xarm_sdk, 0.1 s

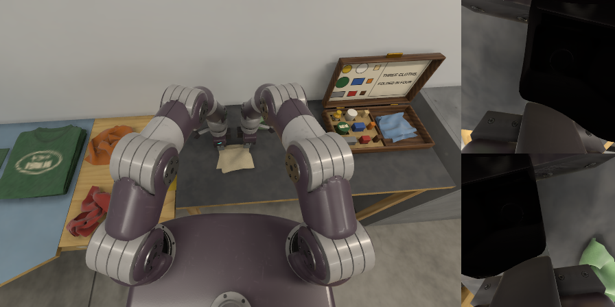R 515 -69 21, 0 2 -100, 100 8 0, 4. L 506 41 19, 2 -4 -100, -100 -8 -1, 4. Base. Head 0 60. Camera 9 0 830, 50 0 -87, 0 -100 0
right.set_servo_cartesian([514.9, -69.4, 21.2, 179.9, -1.1, 94.3])
right.set_gripper_position(33)
left.set_servo_cartesian([506.1, 41.5, 18.9, -179.2, -2.2, -85.4])
left.set_gripper_position(39)
base.move(0.0, 0.0, 0.0)
head.move(0.0, 60.2)

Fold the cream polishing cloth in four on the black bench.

right.set_servo_cartesian([514.5, -69.7, 18.5, 179.8, -0.9, 94.3])
right.set_gripper_position(0)
left.set_servo_cartesian([507.6, 41.3, 18.5, -179.2, -2.1, -85.5])
left.set_gripper_position(0)
base.move(0.0, 0.2, 0.0)
